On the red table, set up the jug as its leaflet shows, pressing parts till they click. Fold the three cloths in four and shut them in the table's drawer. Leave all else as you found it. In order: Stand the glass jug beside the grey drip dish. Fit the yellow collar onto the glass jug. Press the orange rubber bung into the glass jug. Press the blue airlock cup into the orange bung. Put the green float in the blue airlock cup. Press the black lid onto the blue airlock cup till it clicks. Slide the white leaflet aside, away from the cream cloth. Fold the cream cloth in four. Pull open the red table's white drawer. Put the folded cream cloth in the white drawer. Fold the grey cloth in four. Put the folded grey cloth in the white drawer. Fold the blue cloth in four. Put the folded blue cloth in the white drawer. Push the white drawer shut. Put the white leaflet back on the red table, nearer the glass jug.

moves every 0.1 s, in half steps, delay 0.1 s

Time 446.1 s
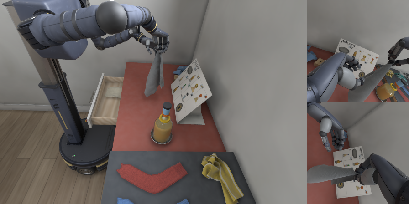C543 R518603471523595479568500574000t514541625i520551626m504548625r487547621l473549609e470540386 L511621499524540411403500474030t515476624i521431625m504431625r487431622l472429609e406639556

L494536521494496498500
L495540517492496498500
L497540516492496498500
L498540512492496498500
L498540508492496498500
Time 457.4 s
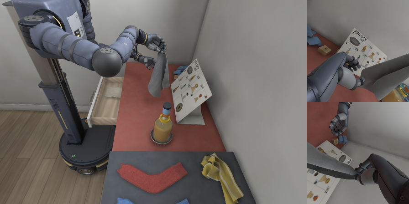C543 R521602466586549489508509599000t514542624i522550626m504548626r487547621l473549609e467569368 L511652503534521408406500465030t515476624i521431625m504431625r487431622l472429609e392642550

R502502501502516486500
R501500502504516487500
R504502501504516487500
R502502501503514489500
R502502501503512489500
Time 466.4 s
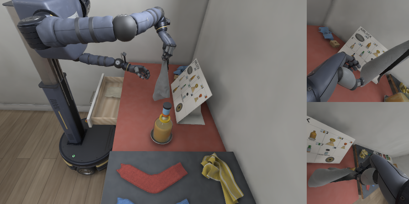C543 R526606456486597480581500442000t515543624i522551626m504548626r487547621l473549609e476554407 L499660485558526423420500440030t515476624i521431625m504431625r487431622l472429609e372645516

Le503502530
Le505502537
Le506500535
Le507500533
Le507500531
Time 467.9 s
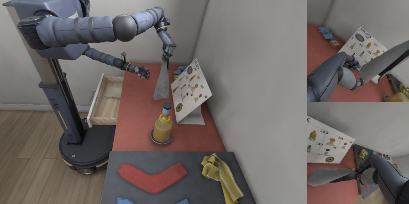C543 R526606456486597480581500442000t515543624i522551626m504548626r487547621l473549609e476554407 L499660485558526423420500440030t515476624i521431625m504431625r487431622l472429609e380644541

Le542484563
Le551478568
Lt500497500i500503500m500503500r500503500l501503500e557474566
R499500504 L501500498500496500500i500501500m500501500e542484540
R500500508500502500500 L501500496500492500500t500499500i500502500m500502500e522496509
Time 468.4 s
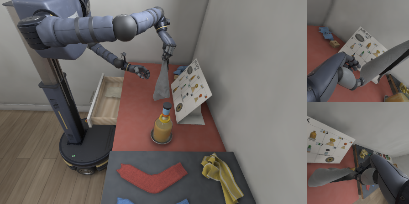C543 R526606456486597480581500442000t515543624i522551626m504548626r487547621l473549609e476554407 L499660485558526423420500439028t515475624i521432625m504432625r487431622l472430609e391639558

R499498510 L502500494499488502500t500498500i500502500
R497498511500502500500 L502502494501488502500t500493498i500505499m500502499
R497498511500502500500 L502502492502486501500t500499500i500501500m500501500
R500498515500502500500e497490516 L502502492500486500500t500495499i500502499m500502499
R500498515500504500500e497488518 L504502493500484500500t500502501i500499501m500499501
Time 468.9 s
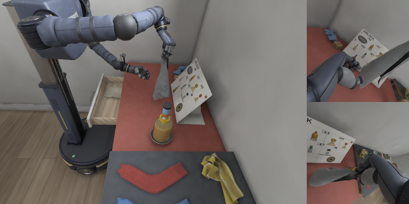C543 R525606458485597481580500440000t515543624i522551626m504548626r487547621l473549609e476554410 L500660484566527430427500431019t515469623i521436625m504434625r487433621l473432609e393640555

R500498515 L504502495501484502500t500502501i500498501m500500501
R499500516500502500500 L504502493501484502500
R499500516500502500500 L505502491500482500500
R499500516500504500500 L505502491500482500500t500501500
R497498516 L503500490502484501500
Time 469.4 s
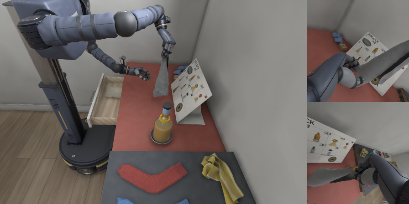C543 R525605463485597481579500438000t515543624i522551626m504548626r487547621l473549609e476553415 L501661483576527441439499421022t515471624i521434626m504434626r487433621l473432609e392644545

R497498516500504500500 L504500493502484501500e504510466
R499498518 L504502493500482500500e505510464
R501500519500504500500 L504502493500484500500
R499500516 L504502493499486502500
R499498516501502498500 L504500493499486502500
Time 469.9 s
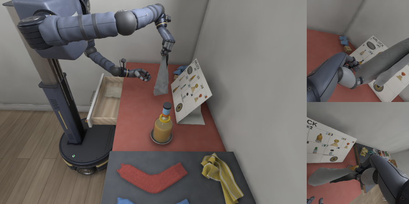C543 R525605468484597481577500436000t515543624i522551626m504547626r487547621l473549609e475553421 L503661481584528453452500413023t515472624i521434626m504434626r487433621l473432609e392647535

R499498516501504498500 L502500492502486501500
R499498516 L502500494502488501500
R499500516500502500500 L502502494500490500500
R499498516500502500500 L503500497500492500500
R498498514500504500500
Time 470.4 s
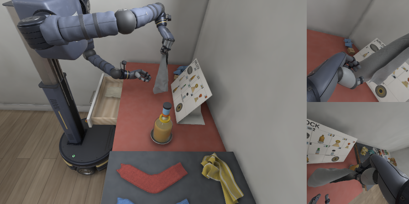C543 R525605472484597482575500434000t515543624i522551626m504547626r487547621l473549609e474554427 L504662480589529464462500407023t515472624i521434626m504434626r487433621l473432609e393648526

R498498514
R500500515500502500500
R500500515500502500500
R498498514500502500500
R499498510500502500500
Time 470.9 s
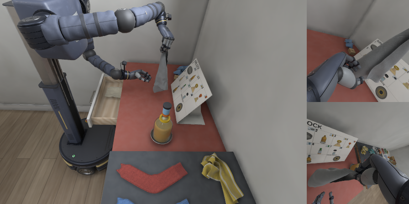C543 R525605476483597482573500432000t515543624i522551626m504547626r487547621l473549609e473555432 L504661480589529465464500407023t515472624i521434626m504434626r487433621l473432609e393648525

R499498510500502500500
R500500506
hold
hold
hold
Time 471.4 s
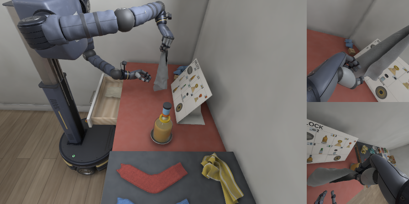C543 R525604478483597482573500431000t515543624i522551626m504547626r487547621l473549609e472555435 L504661480589529465464500407023t515472624i521434626m504434626r487433621l473432609e393648525

hold
hold
hold
hold
hold
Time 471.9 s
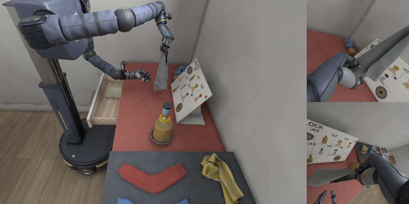C543 R525604478483597482573500431000t515543624i522551626m504547626r487547621l473549609e472555435 L504661480589529465464500407023t515472624i521434626m504434626r487433621l473432609e393648525

hold
hold
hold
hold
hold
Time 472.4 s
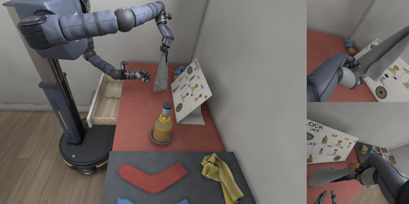C543 R525604478483597482573500431000t515543624i522551626m504547626r487547621l473549609e472555435 L504661480589529465464500407023t515472624i521434626m504434626r487433621l473432609e393648525

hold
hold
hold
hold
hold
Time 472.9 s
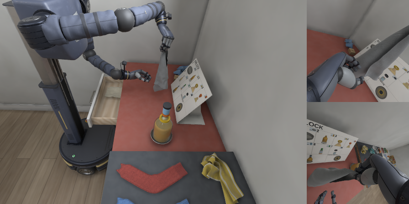C543 R525604478483597482573500431000t515543624i522551626m504547626r487547621l473549609e472555435 L504661480589529465464500407023t515472624i521434626m504434626r487433621l473432609e393648525

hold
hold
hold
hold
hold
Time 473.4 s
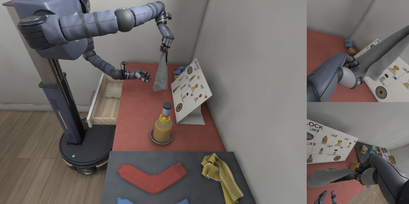C543 R525604478483597482573500431000t515543624i522551626m504547626r487547621l473549609e472555435 L504661480589529465464500407023t515472624i521434626m504434626r487433621l473432609e393648525

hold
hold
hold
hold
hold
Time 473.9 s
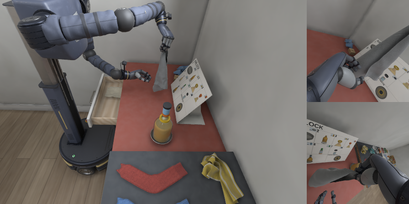C543 R525604478483597482573500431000t515543624i522551626m504547626r487547621l473549609e472555435 L504661480589529465464500407023t515472624i521434626m504434626r487433621l473432609e393648525

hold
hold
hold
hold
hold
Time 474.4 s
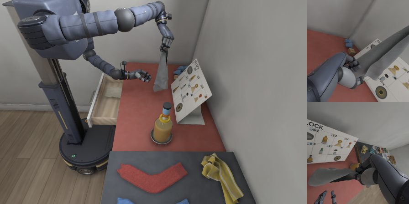C543 R525604478483597482573500431000t515543624i522551626m504547626r487547621l473549609e472555435 L504661480589529465464500407023t515472624i521434626m504434626r487433621l473432609e393648525

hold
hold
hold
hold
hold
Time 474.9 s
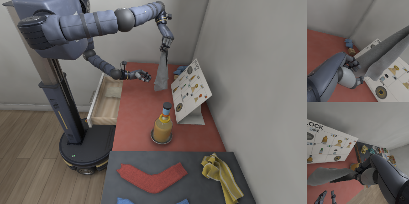C543 R525604478483597482573500431000t515543624i522551626m504547626r487547621l473549609e472555435 L504661480589529465464500407023t515472624i521434626m504434626r487433621l473432609e393648525

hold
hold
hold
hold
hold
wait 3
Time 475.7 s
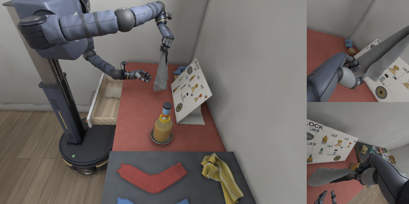C543 R525604478483597482573500431000t515543624i522551626m504547626r487547621l473549609e472555435 L504661480589529465464500407023t515472624i521434626m504434626r487433621l473432609e393648525

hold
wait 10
L511500499
L522498496
L529498494
L529498494
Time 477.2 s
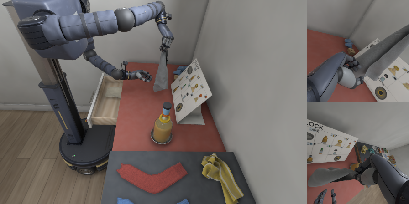C543 R524604478483597482573500431000t515543624i522551626m504547626r487547621l473549609e472555435 L507661479589529465464500407023t515472624i521434626m504434626r487433621l473432609e395648524

L528498496
L526498495
L525500493
L524504490
L524506490
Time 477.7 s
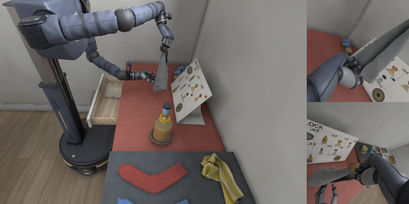C543 R524604478483597482573500431000t515543624i522551626m504547626r487547621l473549609e472555435 L514661478589529465464500407023t515472624i521434626m504434626r487433621l473432609e401648521

L524504489
L524504489
L522504490
L512504495
hold
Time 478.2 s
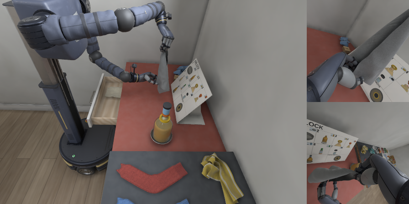C543 R525604478483597482573500431000t515543624i522551626m504547626r487547621l473549609e472555435 L521663475589529465464500407023t515472624i521434626m504434626r487433621l473432609e407647517

L500500500
hold
hold
hold
hold
